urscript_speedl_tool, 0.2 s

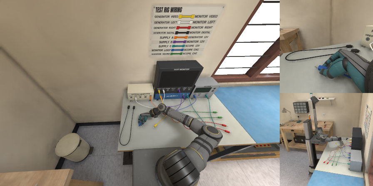R 4 705 358, -40 68 -61, -83 0 56, 1, tips 13 29 104, 14 48 106, 5 37 58. Base. Head -3 45. Camera 718, 0 71 71, 100 0 0

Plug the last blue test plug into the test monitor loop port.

speedl(in_tool([0.076, -0.035, -0.144, -0.25, 0.00, 0.24]), a=5)
rq_move(255)
set_thumb([0.001, -0.005, 0.002])
set_index([-0.002, 0.005, 0.003])
set_middle([0.000, 0.000, -0.007])
set_base([0.000, 0.000, 0.00])
set_head([0.00, 0.00])
